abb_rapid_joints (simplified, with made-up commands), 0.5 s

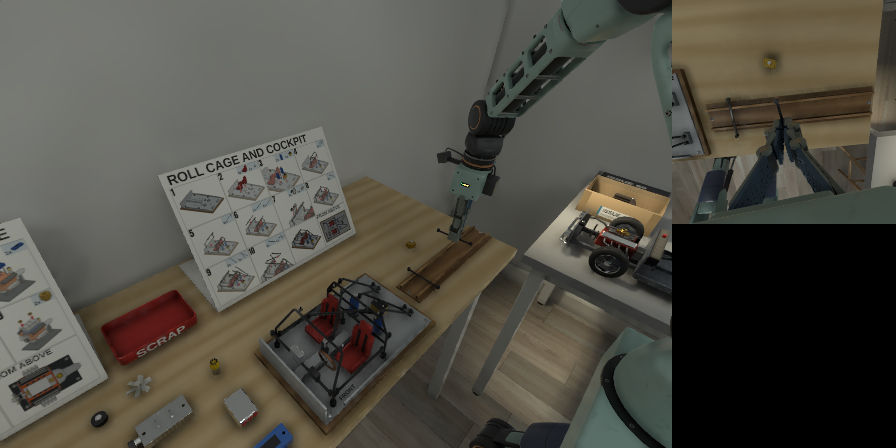R joints 22 33 -12 107 10 40 -49, 440 -246 97, 1 0 -100, 16 -99 0, 3. Torso joints 344. Base. Camera 170 442 596, 57 -58 -59, -69 -72 4
MoveAbsJ [21.9,33.4,-11.6,106.9,10.3,40.3,-48.9], v10, fine, tool0;
g_MoveTo 2.8;
Set_torso [343.9];
Set_base [0.0,0.0,0.0];

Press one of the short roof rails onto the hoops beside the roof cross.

MoveAbsJ [16.0,20.3,-7.2,113.3,3.3,46.8,-56.2], v300, fine, tool0;
g_MoveTo 0.3;
